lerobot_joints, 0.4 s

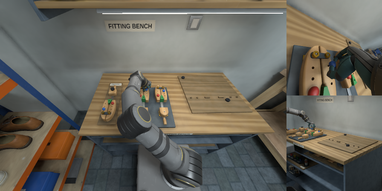R joints -70 50 -65 89 14 47 58, 548 132 71, 0 0 -100, 72 -69 0, 8, tips 14 24 91, 15 52 91, 5 37 53. Torso joints 474. Base. Head 0 49. Camera 17 160 622, 65 0 -76, 0 -100 0
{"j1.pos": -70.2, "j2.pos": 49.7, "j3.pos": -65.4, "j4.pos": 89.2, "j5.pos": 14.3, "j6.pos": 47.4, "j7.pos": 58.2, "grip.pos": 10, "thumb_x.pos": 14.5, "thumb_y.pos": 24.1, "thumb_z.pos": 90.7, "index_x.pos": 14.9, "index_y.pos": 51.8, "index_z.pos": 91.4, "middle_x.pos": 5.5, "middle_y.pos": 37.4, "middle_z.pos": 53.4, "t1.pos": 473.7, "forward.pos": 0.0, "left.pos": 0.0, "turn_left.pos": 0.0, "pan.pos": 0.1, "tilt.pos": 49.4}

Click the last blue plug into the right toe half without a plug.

{"j1.pos": -69.8, "j2.pos": 50.8, "j3.pos": -64.8, "j4.pos": 89.6, "j5.pos": 14.8, "j6.pos": 46.5, "j7.pos": 59.0, "grip.pos": 0, "thumb_x.pos": 15.2, "thumb_y.pos": 30.9, "thumb_z.pos": 87.7, "index_x.pos": 16.0, "index_y.pos": 44.9, "index_z.pos": 88.2, "middle_x.pos": 5.5, "middle_y.pos": 37.0, "middle_z.pos": 53.6, "t1.pos": 473.7, "forward.pos": -0.1, "left.pos": -0.1, "turn_left.pos": 0.0, "pan.pos": 0.0, "tilt.pos": 49.4}
